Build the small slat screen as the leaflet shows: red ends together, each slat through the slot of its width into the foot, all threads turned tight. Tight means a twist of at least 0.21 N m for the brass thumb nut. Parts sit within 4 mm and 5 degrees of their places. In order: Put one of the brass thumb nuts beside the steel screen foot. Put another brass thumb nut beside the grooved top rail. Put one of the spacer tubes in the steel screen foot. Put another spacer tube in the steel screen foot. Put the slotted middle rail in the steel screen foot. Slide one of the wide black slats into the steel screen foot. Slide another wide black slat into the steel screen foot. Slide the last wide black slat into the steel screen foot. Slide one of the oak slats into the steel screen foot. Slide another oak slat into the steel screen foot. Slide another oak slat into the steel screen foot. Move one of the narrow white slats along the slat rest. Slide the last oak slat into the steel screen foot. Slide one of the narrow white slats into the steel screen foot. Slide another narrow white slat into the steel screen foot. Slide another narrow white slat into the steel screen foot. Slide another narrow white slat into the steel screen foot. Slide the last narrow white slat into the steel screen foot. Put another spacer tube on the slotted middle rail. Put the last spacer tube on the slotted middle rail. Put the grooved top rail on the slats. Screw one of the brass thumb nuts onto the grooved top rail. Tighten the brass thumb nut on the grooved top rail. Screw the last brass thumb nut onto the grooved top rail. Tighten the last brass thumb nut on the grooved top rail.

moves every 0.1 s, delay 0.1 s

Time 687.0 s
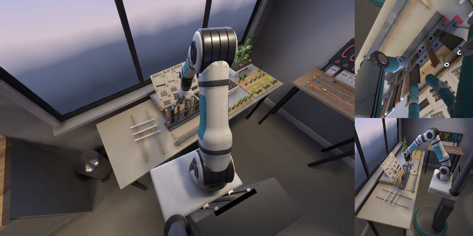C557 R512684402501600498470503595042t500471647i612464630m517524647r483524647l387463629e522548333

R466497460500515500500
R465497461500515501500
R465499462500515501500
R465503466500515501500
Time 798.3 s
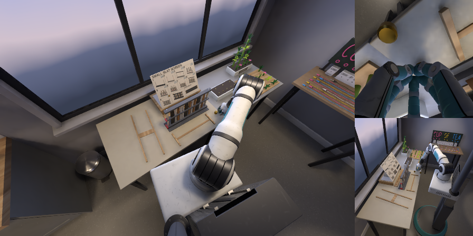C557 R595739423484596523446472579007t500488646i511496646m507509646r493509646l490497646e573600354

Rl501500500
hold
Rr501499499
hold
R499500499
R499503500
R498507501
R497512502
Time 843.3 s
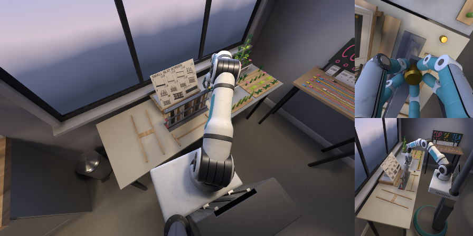C557 R563691449500600500502500400033t500475646i523492646m515519646r487519645l476493646e545584359

R499499499500495500500t500499500i502499501r498502501
R499499499500487500500m500501500
R500498498500474500500i501500501r499501501
R500498498501459500500
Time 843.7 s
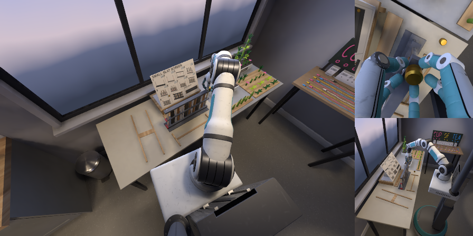C557 R563691450500600500517500401038t500473646i526491647m516522646r485522646l474492647e545584359

R500499499501451500500
R500499499500449500500
R499499499500448500500
R499499498500448500500
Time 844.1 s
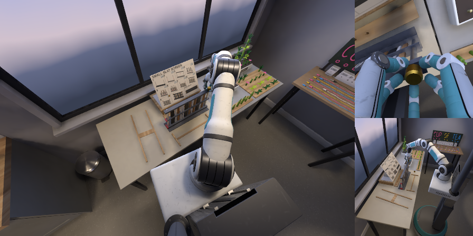C557 R563691450500600500579500439039t500473646i526492647m516522647r484522647l474492647e545584359

R500498498500448500500
R500498499500448500500
R500499499501449500500
R500499499501449500500
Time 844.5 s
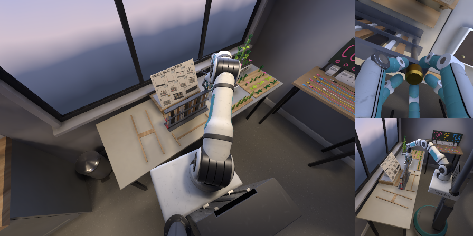C557 R563690450500600500599500514039t500473646i526492647m516522647r484522647l474492647e545584359

R500498498500448500500
R499499498500448500500
R499499499500448500500
R500499499500448500500
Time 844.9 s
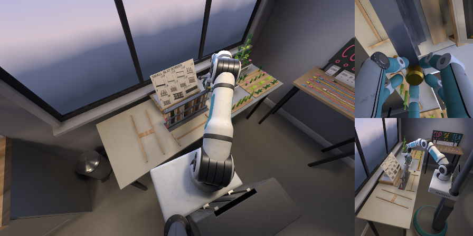C557 R563691449500600500559500580039t500473646i526492647m516522647r484522647l474492647e545583359

R500499499500449500500
R500499498500449500500
R500498498500448500500
R500498499500448500500
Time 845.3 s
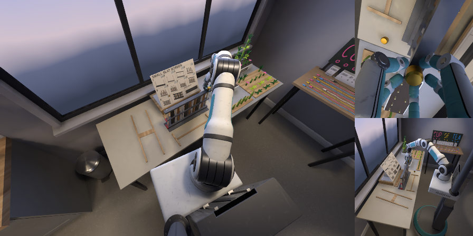C557 R563691449500600500484500599039t500473646i526492647m516522647r484522647l474492647e545584359

R499499499500449500500
R499499499500449500500
R500499499501448500500
R500499498501448500500
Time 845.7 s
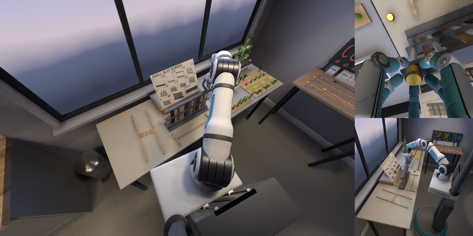C557 R563690450500600500418500558039t500473646i526492647m516522647r484522647l474492647e545584359

R500499498500448500500
R499498499500448500500
R499499499500449500500
R500499498501449500500
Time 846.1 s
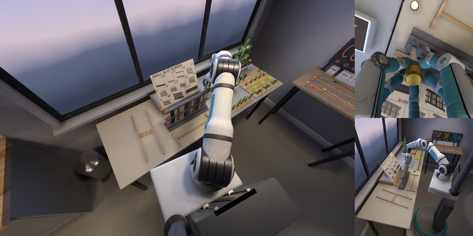C557 R563691450500600500400500492039t500473646i526492647m516522647r484522647l474492647e545584359

R500499498501448500500
R500498499500448500500i499500500
R499498499500457500500t500504500i496501500m498497500r502497500l504501500
R499499499500471500500t500505500i495502500m497496500r503496500l505502500
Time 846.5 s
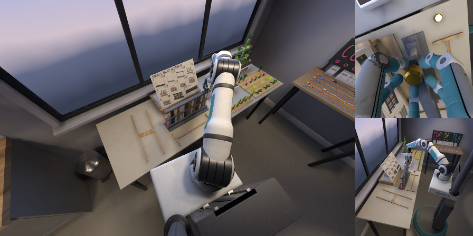C557 R563690450500600500442500418039t500473646i526492647m516522647r484522647l474492647e545584359

R500499498500484500500t500505500i494502500m497496500r503496500l505502500
R500499498501494500500t500505500i495502500m497496500r503495500l505502500
Rt500501500i497501499m498498499r501498499l503501499
R500499498500500500500t500504498i493502496m496495497r504495497l507502497
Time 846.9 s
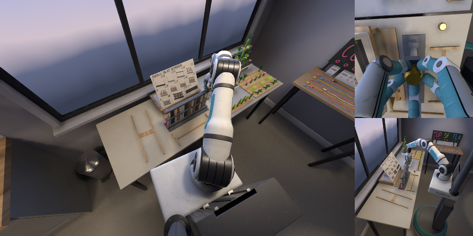C557 R563691449500600500461500408028t500478647i521494647m513518647r487518647l479494647e545584359

Rt500505497i491502495m496494496r505494496l508502495
Rr504494497
R499498499500505500500r504495497
R499498499500514500500m497496498
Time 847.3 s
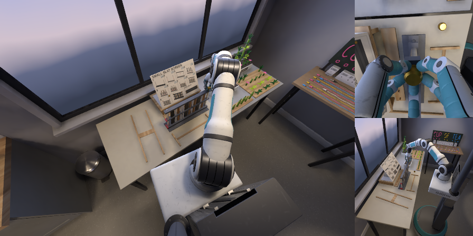C557 R563691449500600500460500408024t500479646i520494646m511515645r488516646l480494646e545584359

R500498499500527500500
R500498498500541500500r503495497l507501497
R500498498500549500500
R500498499500551500500t500505497i491503495m495495497r504494496l509501496
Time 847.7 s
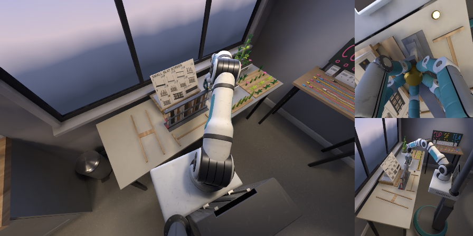C557 R563691449499600500422500438024t500479646i520494646m512515645r488517646l480494646e545584359

R500498499500552499500t500506497i490503495m495494496r504493496l510501495
R500498498500552499500t500507496i489503494m494493495r505492495l511501494
R500498498500552500500t500506497l511501495
R500498498500552500500
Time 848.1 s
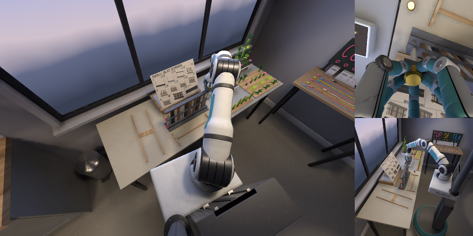C557 R563691449500600500401500512024t500480645i519494646m511515645r488516645l480495646e545584359

R500498498500552500500
R500498498500552500500
R500498498500552500500
R500497498500552500500
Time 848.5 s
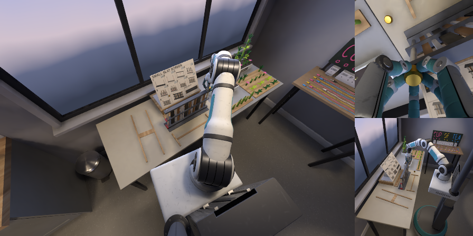C557 R563691449500600500432500573024t500480645i519494646m511515645r488517645l480495646e545584359

R500497498500552500500
R500498498500552500500
R500497498500552500500r505492496l511500495
R500497497500552500500
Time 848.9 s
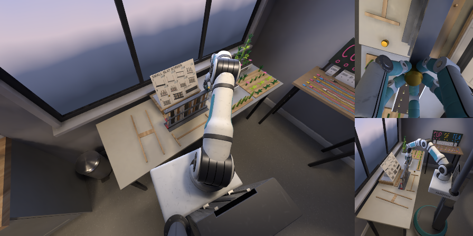C557 R563691449500600500505500600024t500480645i519494646m511515645r488517645l480495646e545584359

R500497497500552500500
R500497497500551500500
R500497497500551500500
R499497497500552500500
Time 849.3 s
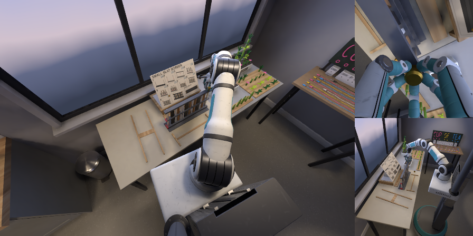C557 R563691449500600500575500566024t500480645i520494646m512515645r489516646l481494646e545584358

R499497498500552500500
R499497498500552500500
R499497498500552500500
R499497498500552500500
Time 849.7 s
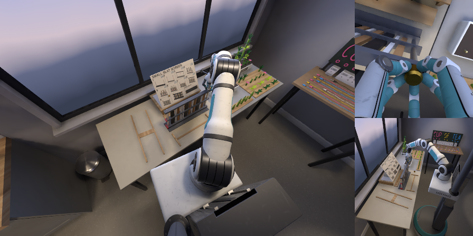C557 R563691449500600500600500493024t500480646i520494646m512515645r489516645l481494646e545584359

R499497498500552500500
R499497498500552500500
R499497498500552500500
R499497498500552500500m493495496r504493496l511500495
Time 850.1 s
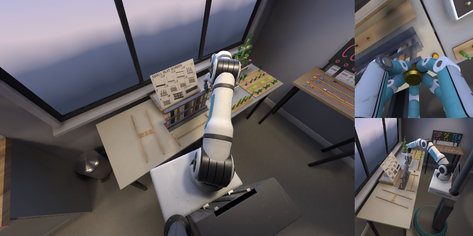C557 R563691449500600500557500418024t500480646i520494646m512515645r489516645l481494646e545584359

R499497498500543500500t500503499i495501498m497497499r502497499l505500498
R499498498500529500500t500500499i500500501m501500500r500501500l500501500
R499498499500516499500t500499500i501500500l499500500
R499498499500506499500m500501500r499501500
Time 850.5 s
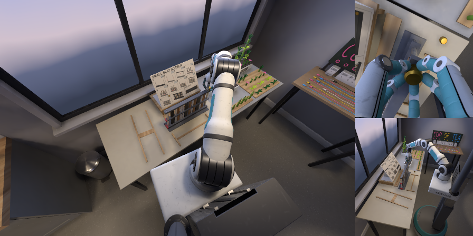C557 R563691449500600500504500400026t500478646i521493647m513516646r488517646l479494646e545584359

Rt500499500i501500499m500501499l500499499
Rt500498500i501500500m500502500r499501500l499499500
R500499498t500497500i503499500m502503500r498503500l496498500
Rm501503500l497499500
Rt500498500i503499500m501502500r498503500l497499500
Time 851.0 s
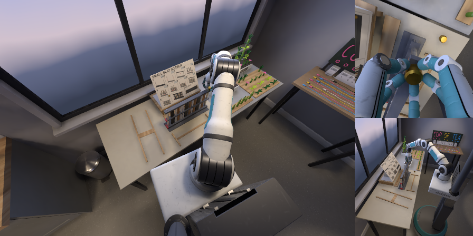C557 R563691449500600500501500400031t500476646i523493647m514518645r487519646l477493646e545584359

R500499499501494500500m501502501
R500499499501486500500t500498501m501502501r498502501
R500498498500472500500m501502501l499499501
R499498498500458500500
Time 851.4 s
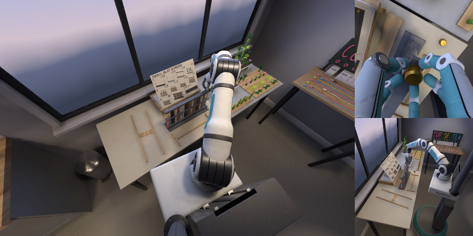C557 R563691449500600500517500401036t500473646i525492647m515521646r485522646l475492646e545584359

R499499499500451500500
R500499499500449500500m501501500
R500499499500448500500
R500499498500448500500i501500500
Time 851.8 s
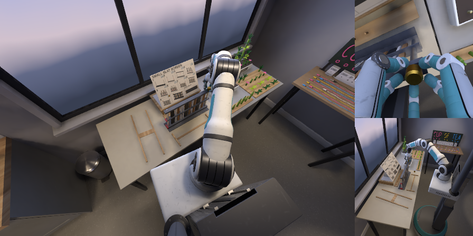C557 R563691450500600500580500440038t500473647i525492647m516522646r484522647l474492647e545584359

R499499498500448500500
R500498499500448500500
R500498499500449500500
R500499498500449500500
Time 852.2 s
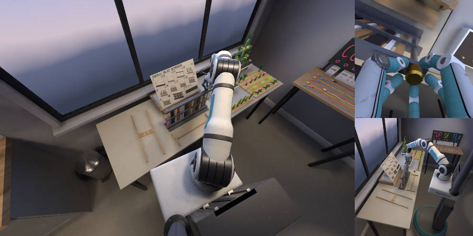C557 R563691450500600500599500515039t500473647i526492647m516522646r484522647l474491647e545584359

R500499498500448500500
R500499499500448500500
R499499499500449500500
R499499499500449500500
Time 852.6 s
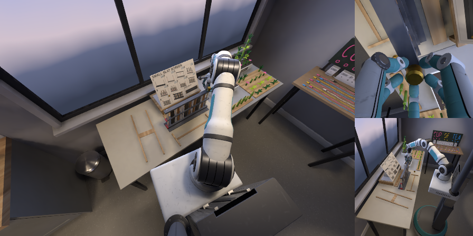C557 R563691450500600500559500581039t500473647i526492647m516522646r484522647l474491647e545584359

R500498499500448500500
R500499498500448500500
R500499498500448500500
R499498499500448500500
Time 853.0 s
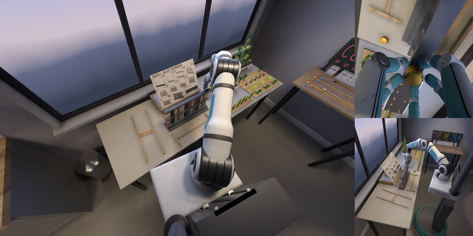C557 R563691449500600500483500599039t500473647i526492647m516522646r484522647l474491647e545584359

R499498499500449500500
R500499499500449500500
R500499498500448500500
R500499498500448500500
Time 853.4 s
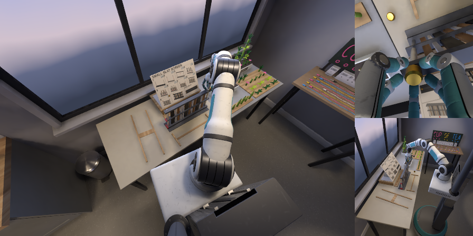C557 R563691450500600500418500557039t500473647i526492647m516522646r484522647l474491647e545584359

R499499499500448500500
R499499499500449500500
R500499499501449500500
R500499498501448500500
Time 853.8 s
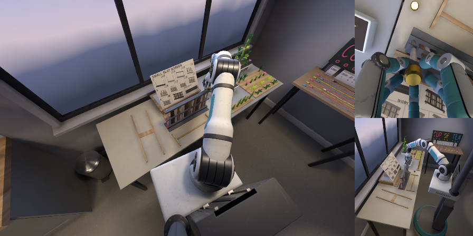C557 R563691450500600500402500481039t500473647i526492647m516522646r484522647l474491647e545584359

R500498498500448500500
R500498499500449500500t500501500i499500500r501499500l501501500
R499499499500458500500t500505500i496501500m498497500r503496500l505502500
R499499498500472500500t500506500i495501500m497497500l506502500
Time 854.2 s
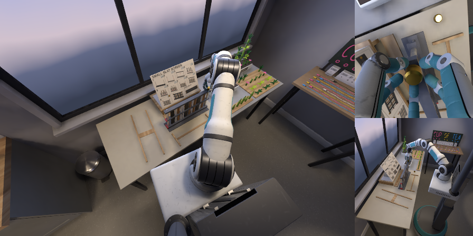C557 R563691450500600500443500418038t500473647i526492647m516522646r484522647l475492647e545584359

R500499498500485500500t500506500i495501500m497496500r503495500l506502500
Rt500501500i495501500m497496500r503496500
Ri496501500m497496500
Rt500505498i496501498m498498498r502497498l506502497
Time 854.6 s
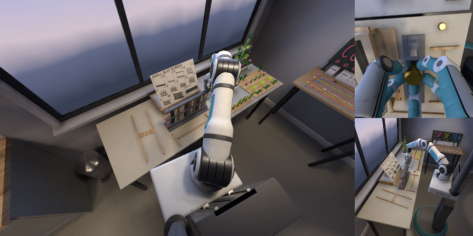C557 R563691449500600500460500408028t500478647i521493647m513518647r487517647l479494648e545584359

Rt500509496i493503495m496495496r505493495l510503494
R500499499500506500500t500511495i490504494m495492495r507491494l513504493
R499499498500514500500i489504494m494492495r507490494l514504493
R499498498500528500500i491503495m495493496r505490494l512503494
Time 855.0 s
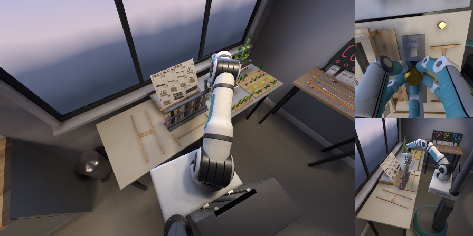C557 R563691449500600500454500411024t500480646i519494646m512516645r489517646l481495646e545584359

R500498498500543500500i490504495r505489494l513502494
R500498498500551500500t500510495i489505494m493492495r506488493l514503493
R500498498500552500500t500512494i487505493m492490493r507486492l516503491
R500498498500552500500
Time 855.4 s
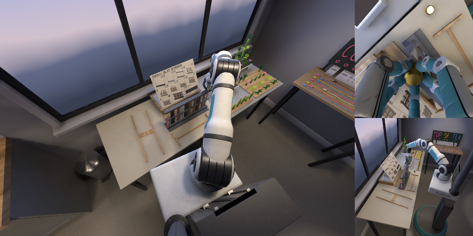C557 R563691449500600500414500449024t500480646i519494646m512516645r489517646l481495647e545584359

R500498498500552500500l517503491
R499498498500553500500
R499498498500553500500
R500498498500552500500
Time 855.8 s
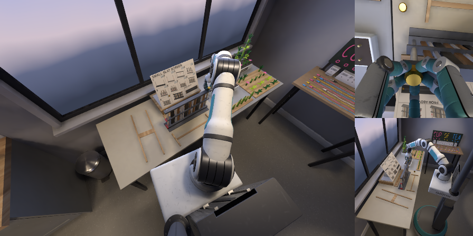C557 R563691449500600500407500536024t500480646i518494646m511516645r489517646l481495646e545584359

R500498498500552500500
R500498498500552500500i488506493m493490494r506485491l516502491
R500498498500552500500
R500498498500553501500
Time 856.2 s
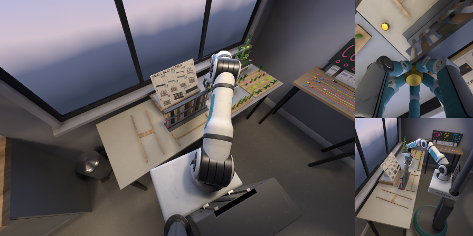C557 R563691449500600500461500592024t500480646i518494646m512516645r489517646l481495646e545584359

R500498498500553501500
R500497498500552500500
R499498498500552500500
R499498498500553500500m491490493r505483491l516501491
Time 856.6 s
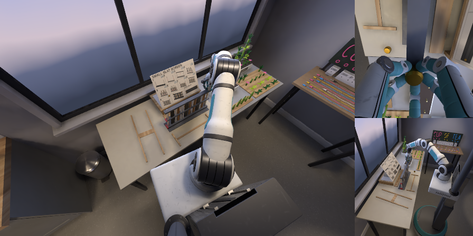C557 R563691449500600500539500592024t500480646i519494646m512516645r490517646l482495646e545584359

R500497498500553500500
R500497498500553500500i487508492r504483491l517500491
R499497498500553500500
R499497498500553500500i488511492m488493493r502482491l517498492
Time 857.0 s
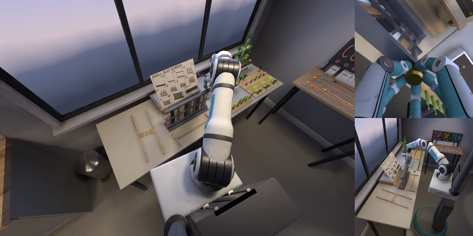C557 R563691449500600500589500545024t500480646i518492646m514514645r491518646l482497646e545584359

R500497499500553500500i489514492m485494493l517494492
R500497499500543500500i490517492m483497493r504485492l517490492
R500497499500530499500t501510495i491518492m482498494l517488493
R500498499500517499500t501510495m481500494r502484493
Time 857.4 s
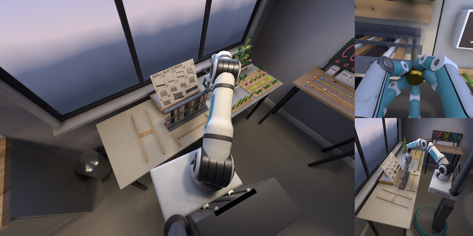C557 R563691449499600500595500469023t500481646i519491646m517512645r491516645l482501645e546584359

R500498499501507500500t501511494i488513491m481499493r503485493
Rt501511494i487509492m482499494r503486493
hold
hold
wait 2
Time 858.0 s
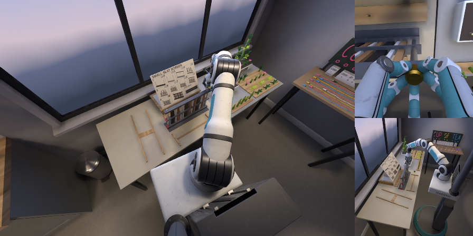C557 R563691449500600500592500461023t500480646i520495646m516513645r490516645l481500646e545584359

R500497499t501511494i487508492r504487493
hold
Rt501511494
Rt501511494i486508492m482498493r505487493l518489492
Rt501512494
Rt501508496i491505495m490496496r503491496l512496495
Rt500502499i498501499m497500499r501498499l503498499
Rt500499500i501500500m500501500r499500500l500499500
Rm500501500r499500500l499499500
Rt500499500i501500500m500501500r499500500
Rr499501499l500499499
Rt500497499i503499499m502503499r498503499l497498499
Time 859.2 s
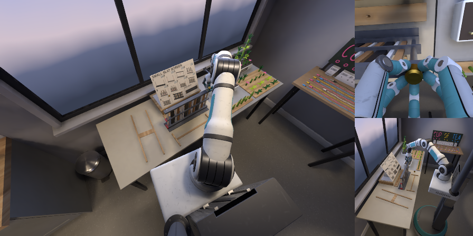C557 R563691450500600500592500460027t500477647i522495646m517514645r488517646l479500646e545584359

Rt500492499i507497500m503508500r495506500l492493500
Rt500492499i507497500m503510501r495507501l490491500
Rt500495500i505497501m501507502r496505501l494494501
Rm499504501r497503501
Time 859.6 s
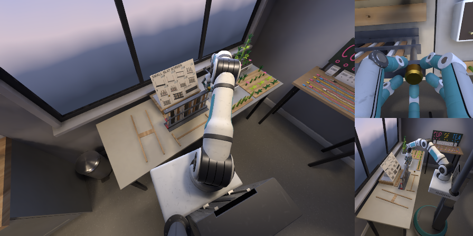C557 R563691450500600500591500460042t500470646i528492646m519522646r484523646l471492646e545584359

hold
hold
Rl501499500
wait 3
R500494499
R500489498
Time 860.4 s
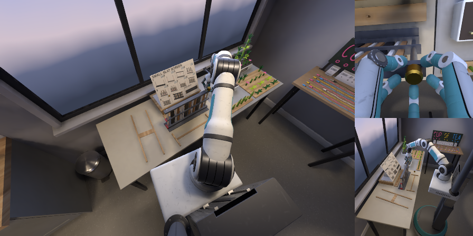C557 R563691450500600500591500460045t500469646i529491646m518525646r482525647l471490646e545584359

R502483494500499500500
R507479487500496500500t500501500i499500500m499499500r501499500l501501500
R515482476500491500500t500500501
R522487465500487500500t500504499i494502498m496495498r504495498l506502498
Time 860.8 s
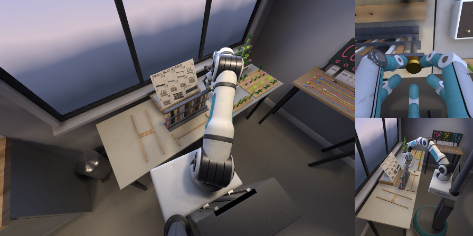C557 R565684447500600500593500462045t500469646i529491646m518524646r482525647l471490646e546578356

R525492460500486500500t500501500i499500500m500499500r501499500l501500500
R525495461499485500500t500502500i499500500m499499500r501499500l501500500
R523503467499484500500t500505499i494502498m496495498r504494498l506502498
R520511475500484500500t500500501i500500501m500501500r500499500l500500501
